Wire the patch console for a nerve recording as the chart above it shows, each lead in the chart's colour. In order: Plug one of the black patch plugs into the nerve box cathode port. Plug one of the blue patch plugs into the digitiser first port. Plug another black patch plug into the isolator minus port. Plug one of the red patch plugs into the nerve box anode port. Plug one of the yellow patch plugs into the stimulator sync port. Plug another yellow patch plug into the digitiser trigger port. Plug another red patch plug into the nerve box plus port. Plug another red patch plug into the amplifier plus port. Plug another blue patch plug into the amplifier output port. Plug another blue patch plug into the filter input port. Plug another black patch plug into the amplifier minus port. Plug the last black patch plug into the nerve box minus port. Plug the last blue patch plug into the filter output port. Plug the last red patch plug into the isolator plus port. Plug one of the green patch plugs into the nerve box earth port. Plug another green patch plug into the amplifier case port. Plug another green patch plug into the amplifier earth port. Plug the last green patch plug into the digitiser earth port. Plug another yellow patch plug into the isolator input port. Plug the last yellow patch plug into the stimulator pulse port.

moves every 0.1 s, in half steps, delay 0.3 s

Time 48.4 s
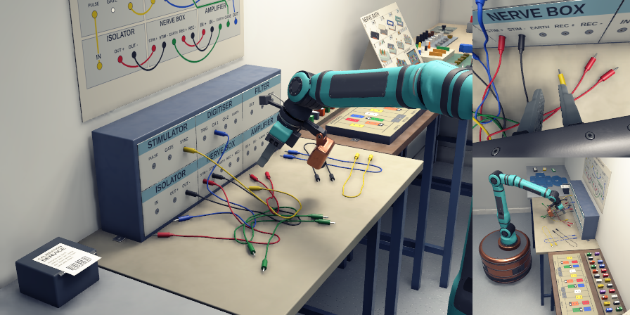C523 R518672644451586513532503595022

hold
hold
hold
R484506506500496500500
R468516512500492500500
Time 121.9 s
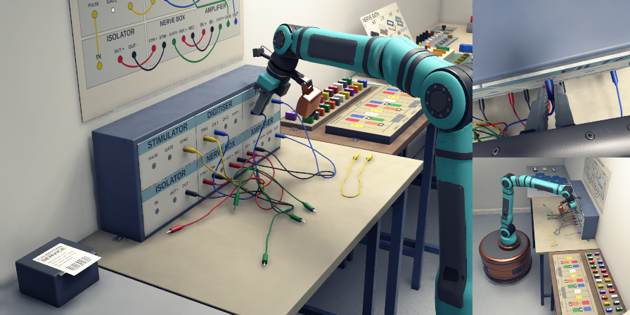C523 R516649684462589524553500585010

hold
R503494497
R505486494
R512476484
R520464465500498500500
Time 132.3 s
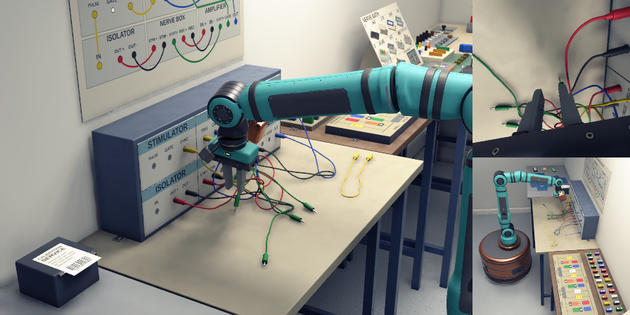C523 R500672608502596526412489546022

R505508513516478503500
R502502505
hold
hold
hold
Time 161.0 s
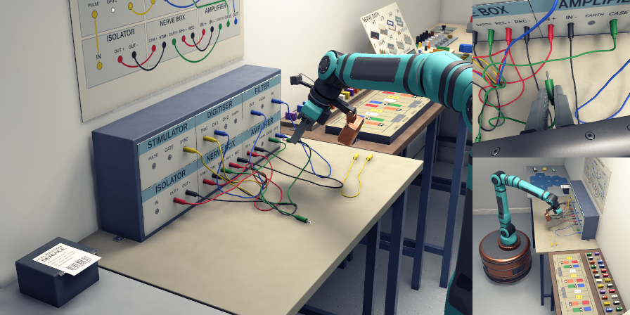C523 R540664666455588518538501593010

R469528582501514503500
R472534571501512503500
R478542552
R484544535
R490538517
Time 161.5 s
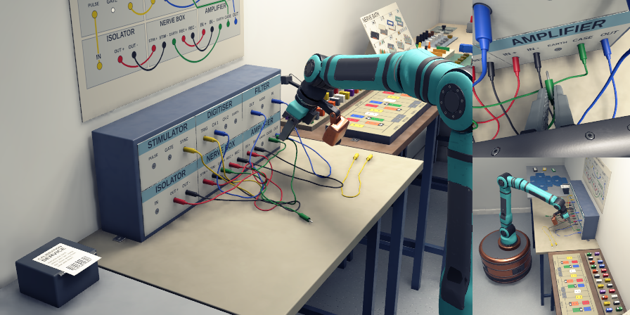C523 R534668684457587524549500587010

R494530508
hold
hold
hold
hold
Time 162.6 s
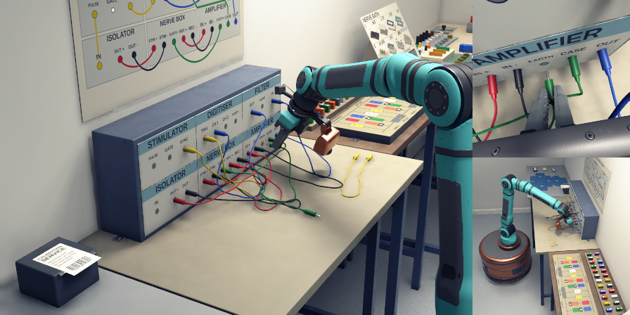C523 R530678694457587526553500585010

hold
R493498501
R486498507
R481498509501500498500
R480498510
R480498510502500501500
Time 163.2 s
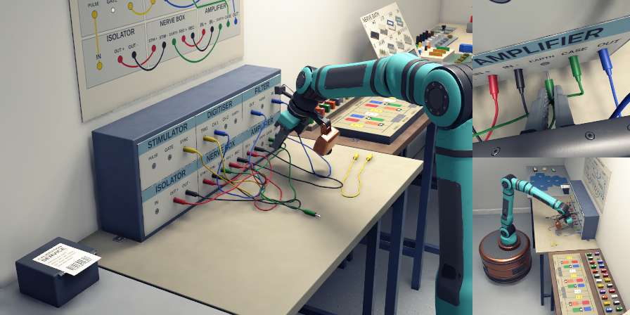C523 R529678693457586526553500585010

R481498513
R478498514503500503500
R475498515505500504500
R479498512
hold
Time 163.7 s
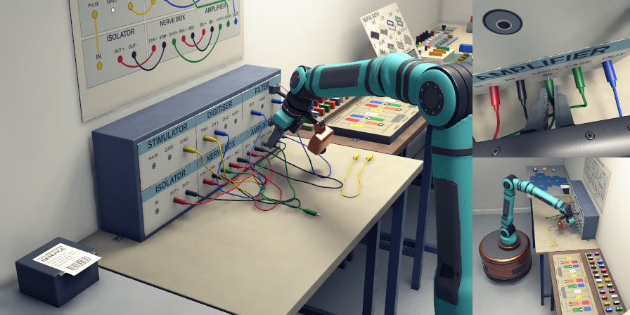C523 R526678695458587527553500585010

R495498502502500501500
R503496497500500500500
hold
R503496497500500500500
hold
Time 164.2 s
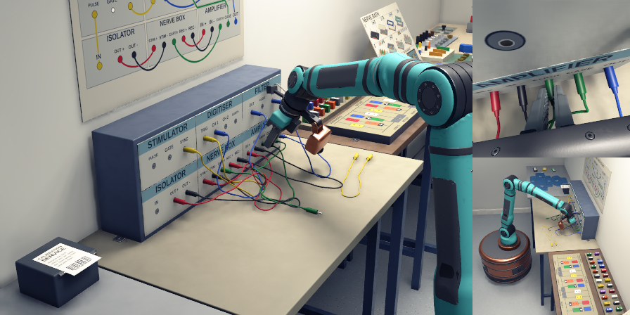C523 R524679697457586527553500585010

R502496496
hold
hold
hold
R502496496500500500512
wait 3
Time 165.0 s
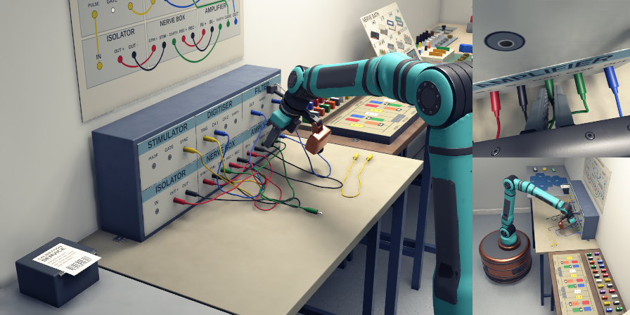C523 R524679697457586527553500585010

hold
R504490495
R508482493
R519464482501500498500
R528448467499496497500
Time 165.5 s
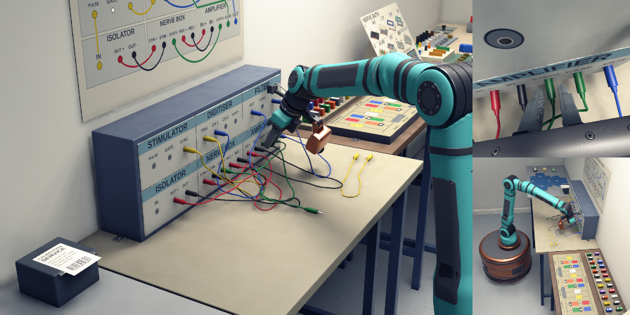C523 R525678696457587526553500585022

R541434440498482495500
R551426413496466494500
R554426382496438489500
R555432358497412488500
R550444345498390486500
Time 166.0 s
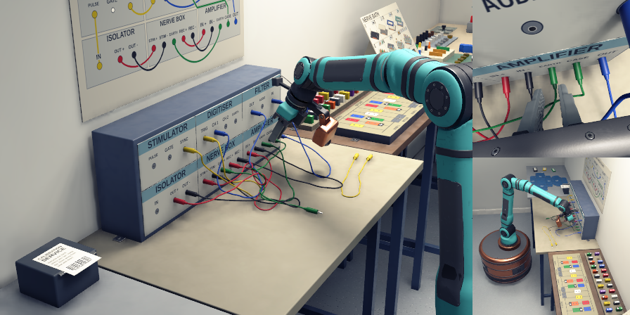C523 R528672692458587525551500586022

R545456345498376486500
R538472355499366488500
R531486367500360491500
R526496377502356492500
R525500384503356495500
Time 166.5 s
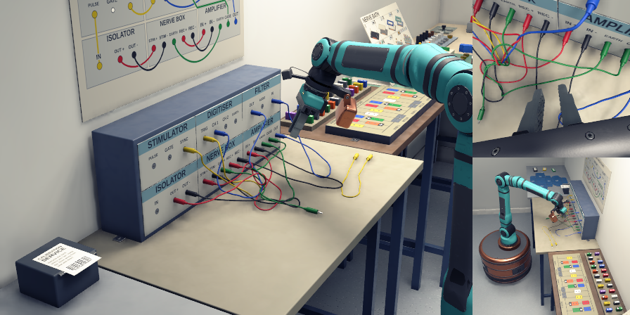C523 R540659664459591497488499599022

R524502386503354495500
R522504389504354495500
R516508397503354497500
R510514408503354499500
R502520419501354498500
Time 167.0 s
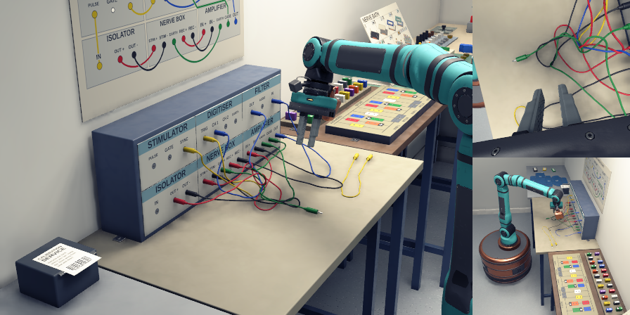C523 R546659641483594469412499547022

R496526428498352499500
R493530435498354499500
R490540440496356498500
R488556450497362497500
R484572459498372495500
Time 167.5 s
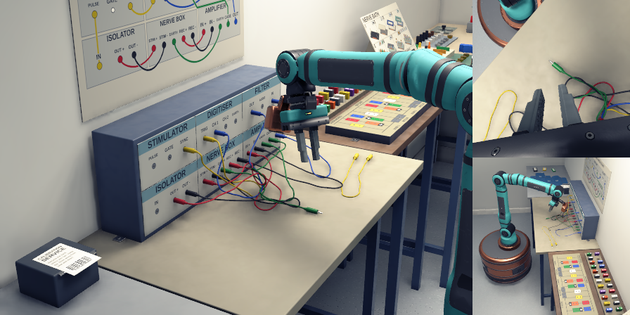C523 R547663624517594471413500451022

R486570474498398495500
R488558483498426495500
R493536492499456497500
hold
R499506497
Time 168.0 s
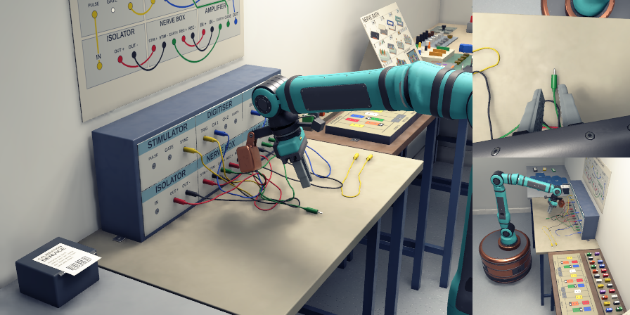C523 R544674616536593493480501402022

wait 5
R503498499
hold
R504500500
hold
hold
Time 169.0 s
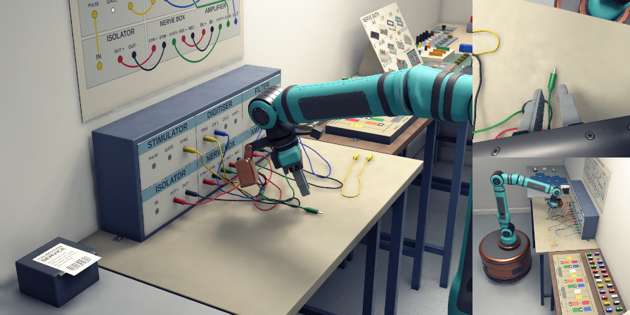C523 R544678615537593498494501400022

R500498500
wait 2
R508514497500502500503
R516532499500504500500
R523554497500506500500
R522566499500506500500
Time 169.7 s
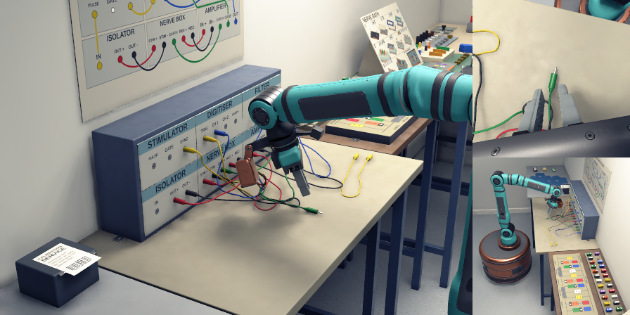C523 R544678616537593498494501400022

R517560497
R510544498
R505524498
hold
hold
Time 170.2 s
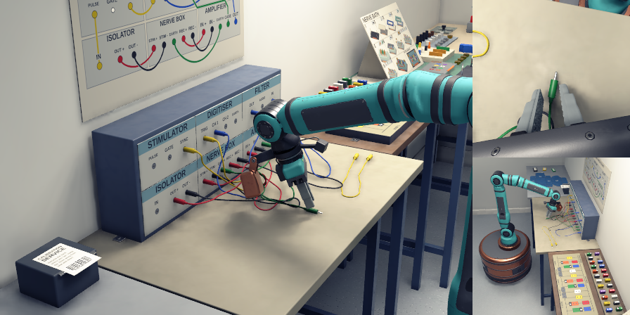C523 R547688616538593497491500400025

hold
hold
R501498498500500500475
hold
hold
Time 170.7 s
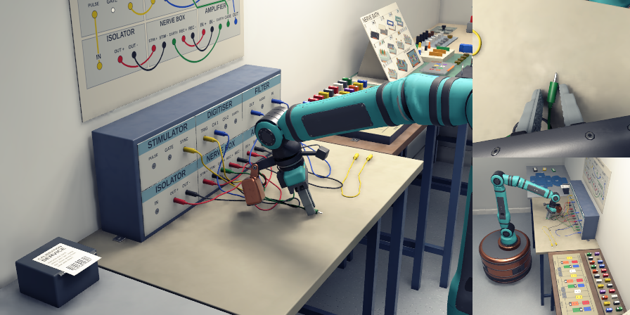C523 R547691615538593497491500400025

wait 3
R500488500499502502500
R497472501499506502500
R492446503499518502500
R487422505500532500500
R480402510501560503500
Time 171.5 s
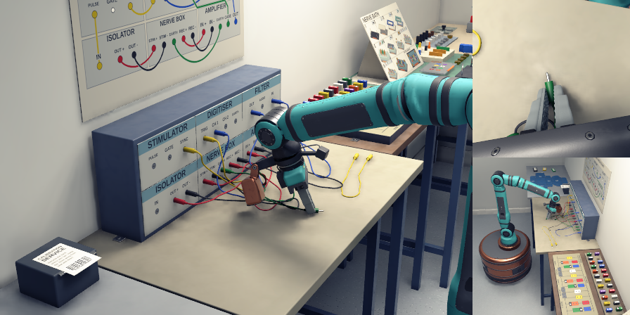C523 R547691615538593497490500400010

R477394516503586503500
R475396521503612503500
R475406526503628503500
R472424531501636503500
R472438536502642501500
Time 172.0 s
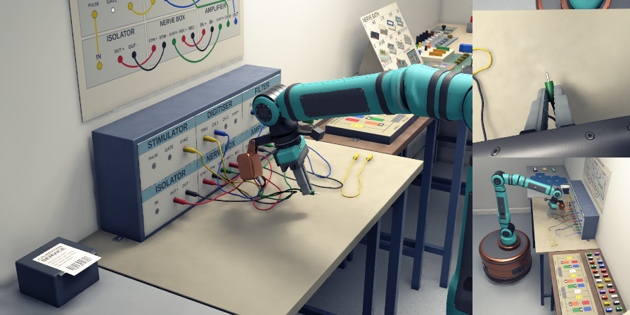C523 R545679617535593489470500405010

R473450540500642500500
R471456544500644500500
R468462549499644502500
R467466553497644501500
R464468558497644501500
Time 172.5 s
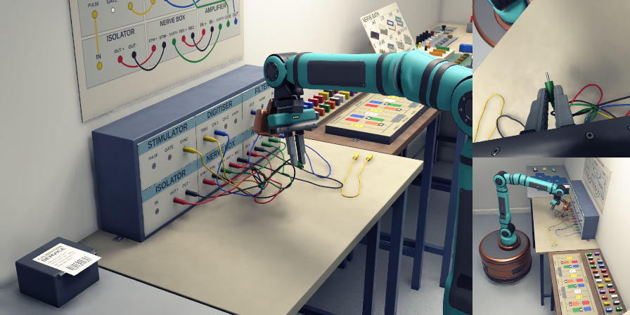C523 R539662623510594468404500471010

R462470564497642501500
R461472566498642504500
R460474567498642504500
R459474569500640504500
R458476571500638504500
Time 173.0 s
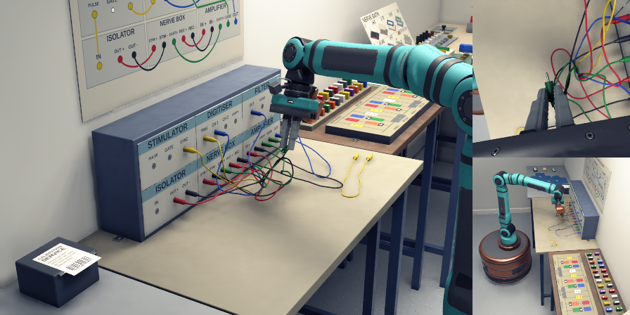C523 R533656633481594471417500555010

R458478571501630503500
R457480568501618503500
R465482557501594503500
R474486543502568501500
R485490524502542501500
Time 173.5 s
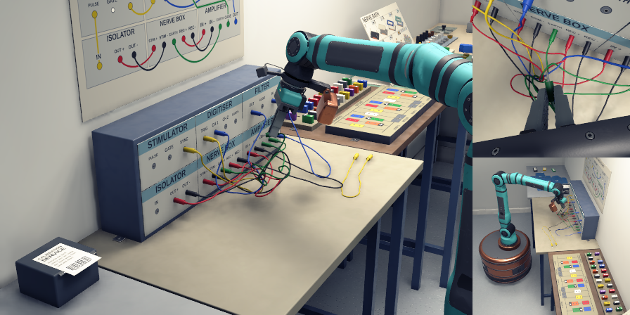C523 R523652648463593502505500600010

hold
hold
hold
hold
hold
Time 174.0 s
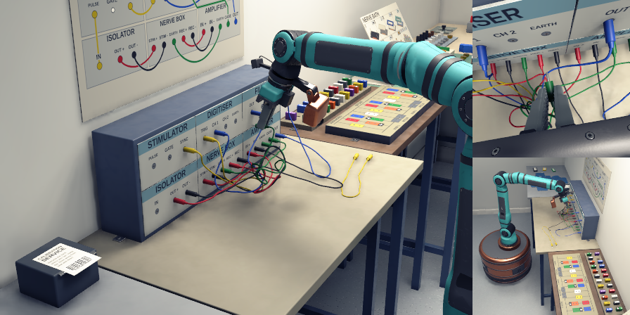C523 R518649656468593519549500587010

R495498506
R487498514500502500500
R472500527500504500500
R462500535500506500500
R461500533
R469498525
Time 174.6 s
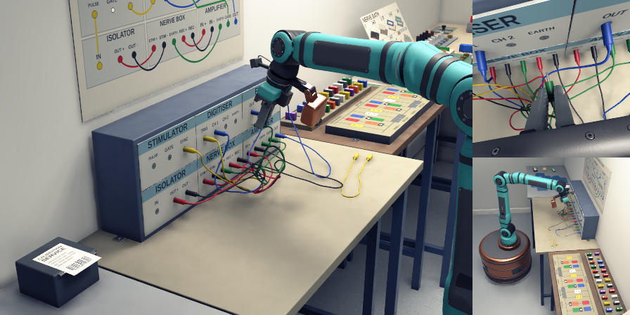C523 R517650657468593519551500586010

hold
R493496506
hold
hold
R500498500
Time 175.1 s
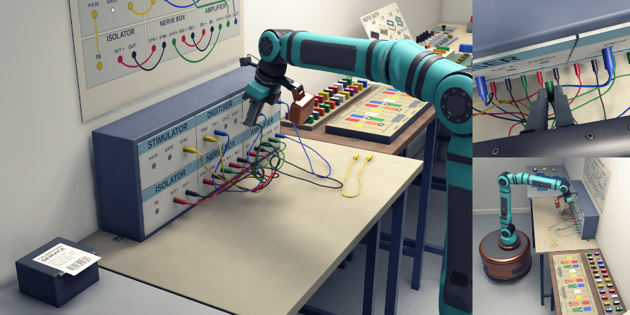C523 R510650662469593520553500585010

hold
R500498500
R494498504501500503500
R486496507
R482496510
R480498510
R482498511501500503500
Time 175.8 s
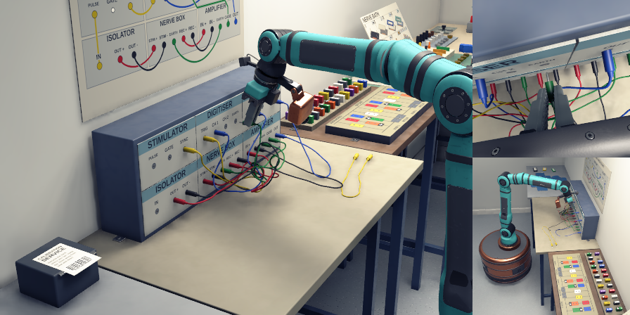C523 R510650663468593520553500585010

R482498511503500503500
R476500513505500504500
R475500515
R479500512503502503500
hold
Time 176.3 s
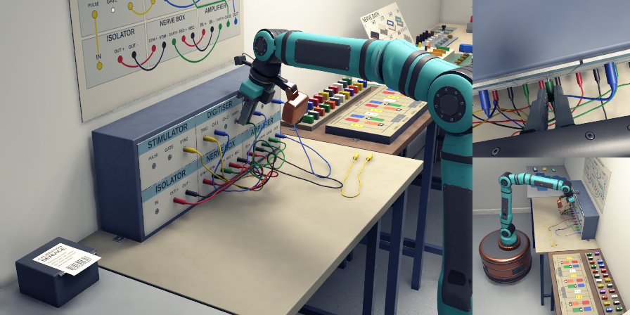C523 R506650665467592520553500585010

R494498504501500503500
R501498498500500500500
R503498497
hold
hold
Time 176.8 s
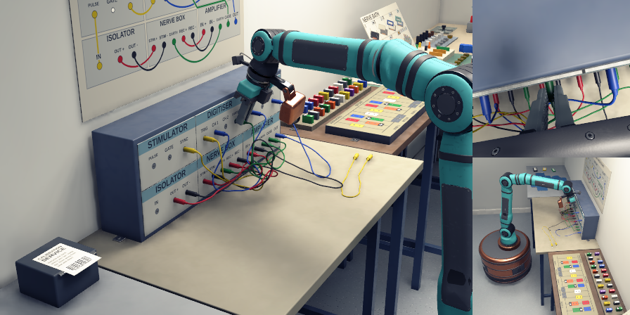C523 R505650666467592520553500585010

hold
R501498498501500498512
hold
hold
R502498496500500500500
R504492495
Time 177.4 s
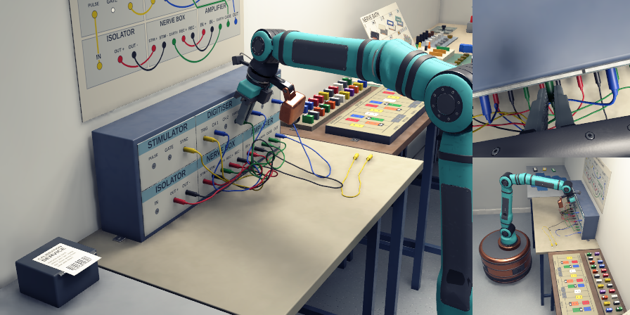C523 R505650666467592521553500585010

R507486494
R520474490500494500500
R541464482498480499500
R574456473499458497500
R612456463498430495500
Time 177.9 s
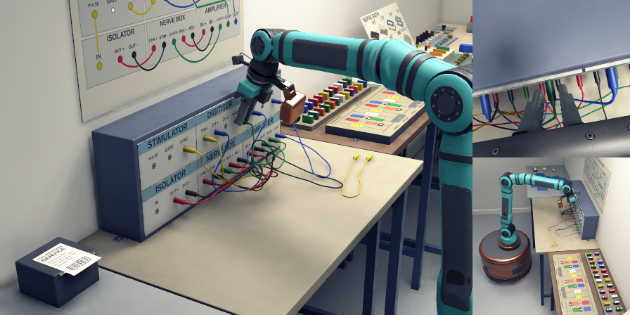C523 R505649666467592521553500585022

R635464461499406493500
R642476464499388493500
R638488473499378493500
R628500484500372496500
R624508493500368496500
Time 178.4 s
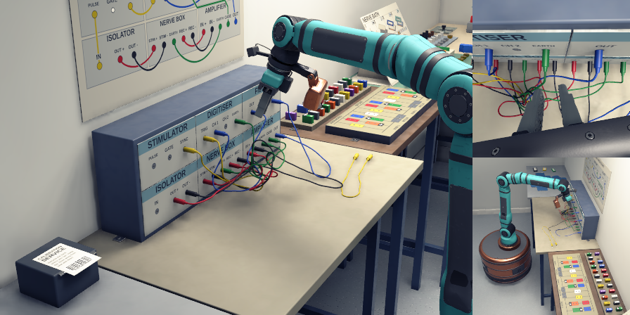C523 R520642661465593509525500597022

R622514499502364496500
R621516501502360496500
R619518504502358496500
R617520510501358498500
R607526521501356498500
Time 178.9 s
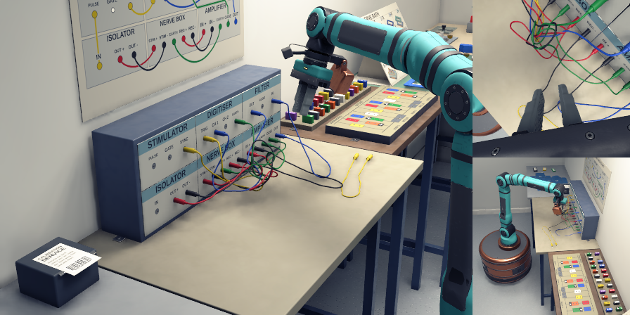C523 R545642659473594482443499582022

R598530532499354497500
R586536542497352497500
R581540548497352497500
R575540552497352497500
R572542555497352497500
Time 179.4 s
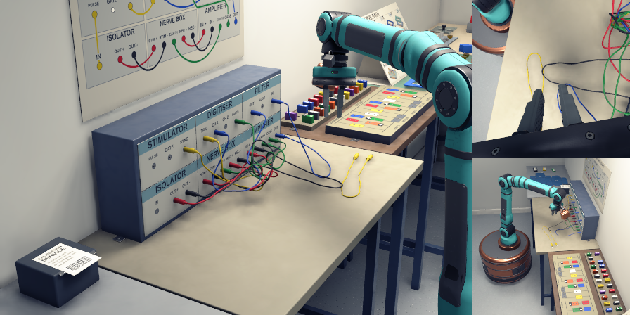C523 R567647662499595469400499500022

R564544556496352494500
R556548559497352492500
R542556561499354488500
R526562563500356487500
R515568562503358484500
